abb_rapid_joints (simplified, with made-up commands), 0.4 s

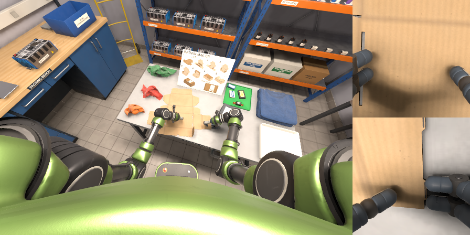R joints 19 4 83 51 -103 77, 467 -235 4, 0 22 -97, -1 -97 -22, 29, tips 0 -24 129, 12 23 130, -12 22 130. L joints -17 -2 96 34 -67 90, 514 47 25, 37 2 -93, -5 -100 -4, 90, tips 0 55 145, 12 -52 147, -12 -52 147. Torso joints 707. Base. Camera 95 3 872, 45 3 -89, 6 -100 0
T_ROB_R: MoveAbsJ [19.1,4.4,83.3,51.0,-103.4,76.5], v10, fine, tool0;
T_ROB_R: g_MoveTo 29.2;
T_ROB_R: Set_thumb [0.0,-23.7,129.0];
T_ROB_R: Set_index [11.5,22.7,130.0];
T_ROB_R: Set_middle [-11.5,22.5,130.0];
T_ROB_L: MoveAbsJ [-17.0,-2.1,95.5,34.4,-67.5,89.7], v10, fine, tool0;
T_ROB_L: g_MoveTo 89.7;
T_ROB_L: Set_thumb [0.0,54.5,145.4];
T_ROB_L: Set_index [11.5,-52.2,146.9];
T_ROB_L: Set_middle [-11.5,-52.4,146.5];
Set_torso [706.5];
Set_base [0.0,0.0,0.0];

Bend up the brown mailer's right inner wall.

T_ROB_R: MoveAbsJ [18.4,4.4,83.4,51.3,-102.5,77.5], v30, fine, tool0;
T_ROB_R: g_MoveTo 30.1;
T_ROB_R: Set_thumb [0.0,-23.9,129.1];
T_ROB_R: Set_index [11.5,23.4,131.0];
T_ROB_R: Set_middle [-11.5,23.3,130.9];
T_ROB_L: MoveAbsJ [-17.0,-2.0,94.3,34.7,-66.5,89.0], v20, fine, tool0;
T_ROB_L: g_MoveTo 90.3;
T_ROB_L: Set_thumb [0.0,54.8,145.3];
T_ROB_L: Set_index [11.5,-52.5,146.9];
T_ROB_L: Set_middle [-11.5,-52.3,146.5];
Set_base [0.0,0.1,0.0];
